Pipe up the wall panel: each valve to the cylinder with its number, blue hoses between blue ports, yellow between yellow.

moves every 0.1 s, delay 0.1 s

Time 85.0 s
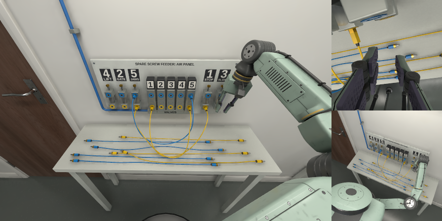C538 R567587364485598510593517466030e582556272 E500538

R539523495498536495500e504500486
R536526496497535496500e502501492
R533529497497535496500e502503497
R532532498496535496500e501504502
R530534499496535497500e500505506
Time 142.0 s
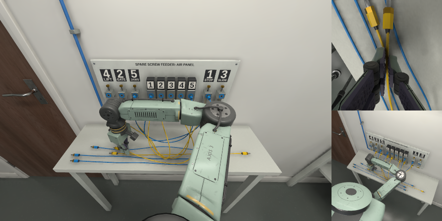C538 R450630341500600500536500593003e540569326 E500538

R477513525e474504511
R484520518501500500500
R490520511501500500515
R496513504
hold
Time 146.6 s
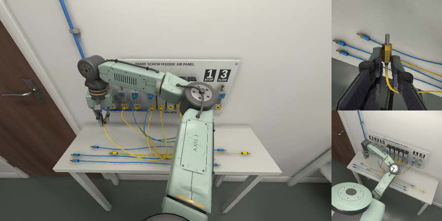C538 R430596356483599500596516524012e524555328 E500538

R502489530499517505500e500498499
R501499526500510503500
R501504515
hold
R500500500501500500500
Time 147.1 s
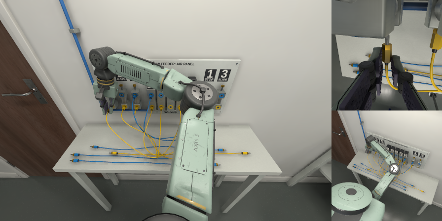C538 R431593368478597503597522502012e524553328 E500538

hold
hold
R499501503500501500500
R499503507
R499504508
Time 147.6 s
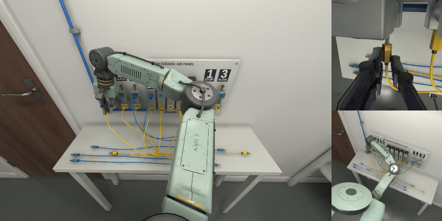C538 R431593369478597504597522501012e524553328 E500538

R500504508
R500502509
R500501512501500500500
R500501516503500500500
R501501519
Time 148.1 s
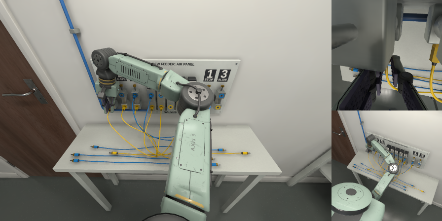C538 R430594373478597503598522502012e522555329 E500538

R501501518504500501500
R501501518
hold
R501501515
R500500506502502501500e503495498
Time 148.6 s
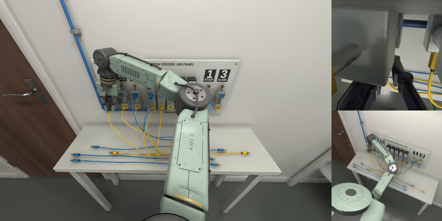C538 R430594375478598503598522503012e520556330 E500538

R500500498501502501500
R500500496
R501500497501501500500
hold
hold
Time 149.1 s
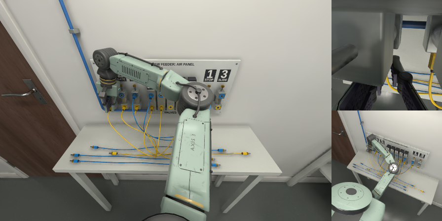C538 R430594375477597504597523501011e522555329 E500538

R500500499500500500510
R500500499500500500507
R500501499
R499502498
R499503497500501500500
R499503496
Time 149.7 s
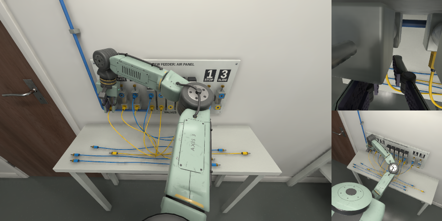C538 R430595374477597504597523501018e522555329 E500538

hold
hold
hold
R500500500500500500482
hold
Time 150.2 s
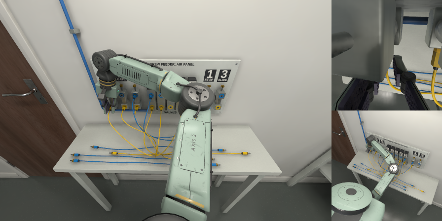C538 R430596373477597505597523501018e522555329 E500538

hold
R500500500
hold
hold
hold
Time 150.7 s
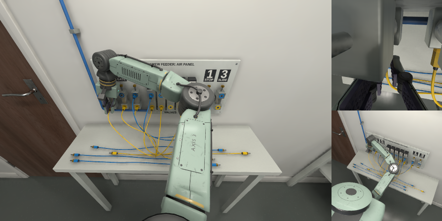C538 R430596373477597505597523501011e522556329 E500538

hold
hold
hold
R500500503
R500500507501499500500
R501501511
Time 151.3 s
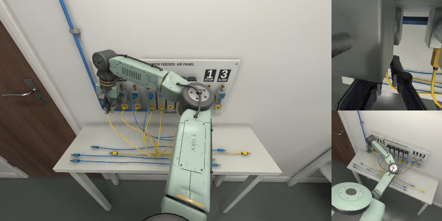C538 R430596373477597504597523501011e522556329 E500538

R501501516
R500501517
R500501517
hold
R501501515
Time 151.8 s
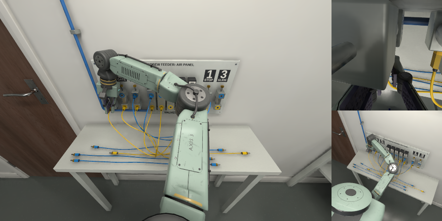C538 R430596375478598501598522502011e520557330 E500538

R500500507503502501500
R500500499502502501500
R500500498e505495497
hold
hold
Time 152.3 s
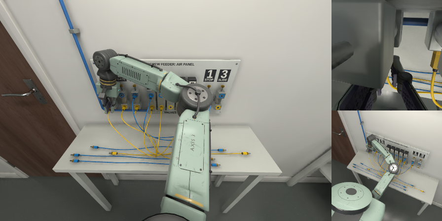C538 R430596373477597503597523501011e522556329 E500538

hold
R501500504501500499500
R501501510503499499500
R501501515
R500501518
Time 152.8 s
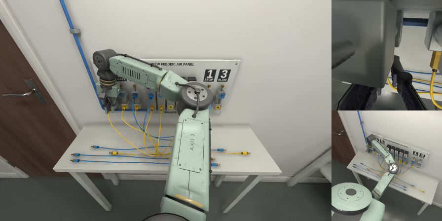C538 R430596374478597503598522502011e521555330 E500538

R500501518503501501500
R500501516
R500500506502502501500
R500500497500502500500
R500500495499501500500
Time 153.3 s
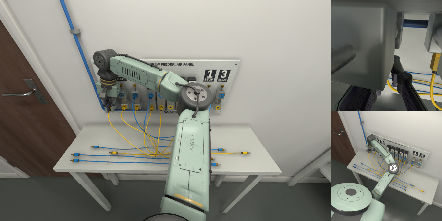C538 R430595375477597503597523502011e521556329 E500538

hold
hold
R500500496499500500512
hold
hold
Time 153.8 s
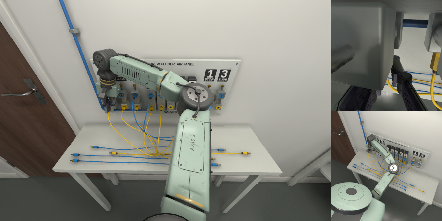C538 R430595374477597503597523501013e522556329 E500538

hold
hold
hold
R501497499
R503486491
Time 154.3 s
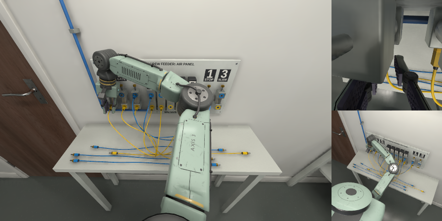C538 R430595373477597503597523501023e522556329 E500538

R506474481e508483492
R508468467500497499500e512479489
R507471455500492498500e514481488
R503490451501482496500e510493494
R499509452501472494485e503503500
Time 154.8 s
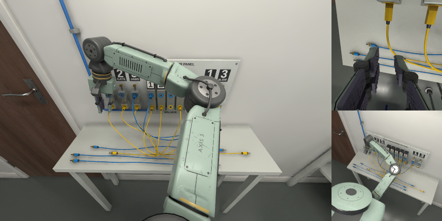C538 R433583358478598502597521508023e526549325 E500538

R496524459502467493500e496511506
R494529466502466493500e492514508
R494531471503466494500e491514508
R494530475504466495500e491514508
R494531477505467496500e492516508
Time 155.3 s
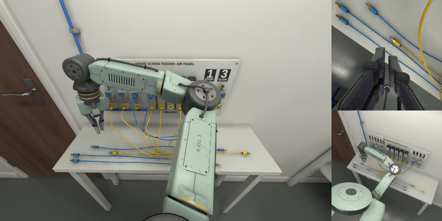C538 R431595339490599498578509562005e525553327 E500538

R494532479505467496500e492515507
R496536481506466496500e493518507
R498538485506466497500e497519506
R500542490506467499500e503523505
R504546497506468500500e509523502
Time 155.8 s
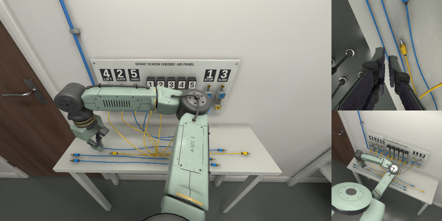C538 R429614330495600505530497595005e522562331 E500538

R513543508506474500500e519524499
R520533519504482500529e526522496
R522519523502490500500e526515494
R520508522e522507493
R512501513e513500495
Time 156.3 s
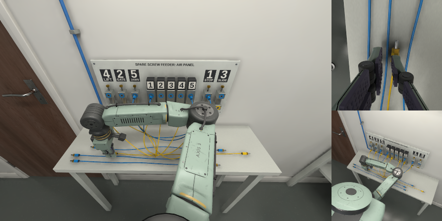C538 R436631336493599510495490599017e531573330 E500538

R505499506e505499498
hold
hold
hold
hold
R489500500500502499466
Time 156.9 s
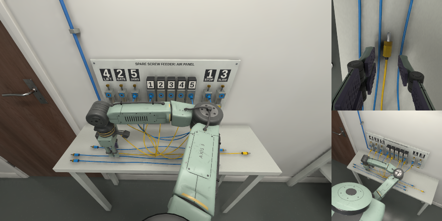C538 R439630339493599510496489599034e534573329 E500538

R477500501500504498500
R468500502500506496500
R466501503500506496500
R471507502500505497500e462497508
R481513502500503498500
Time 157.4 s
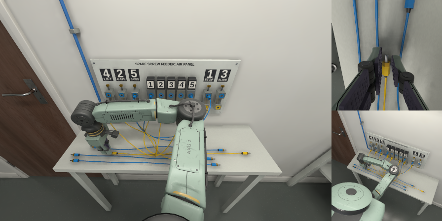C538 R427631340498599510502490599010e519572333 E500538

R490515502501502499500
R497514501
hold
R501502500500500500522
R501499500
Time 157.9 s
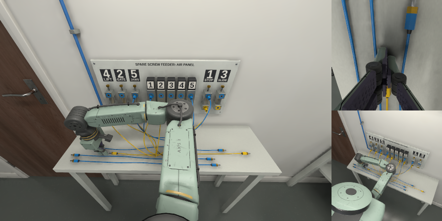C538 R422637340501599511505489599000e512574335 E500538

R502499500
R507499500
R510500499
R508501499
R504502499
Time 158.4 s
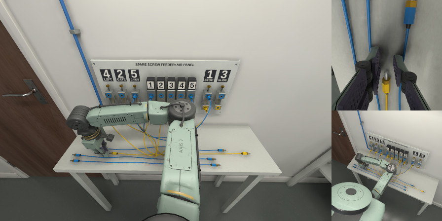C538 R424636340501599511506489599022e514573334 E500538

hold
hold
R510502499500499500500
R520502499
R527502499500499501500e529498493
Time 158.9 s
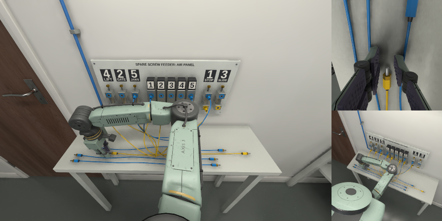C538 R427636340500599511505489599022e516574334 E500538

R527502499500499503500
R524502499500499504500
R520502499500499505497
R512503500
R505504500500500501478
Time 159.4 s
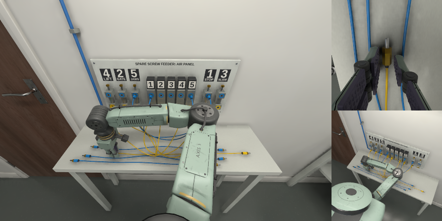C538 R438635340493599511505490599020e531574330 E500538

hold
R500503501
hold
hold
hold
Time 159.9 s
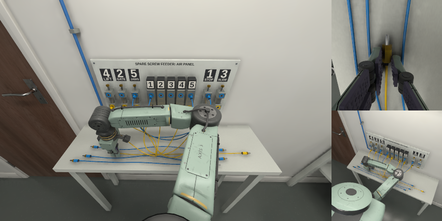C538 R438636340493599511505489599013e533575329 E500538

hold
hold
R499491495
R497477490
R496463482500503500500e496478499
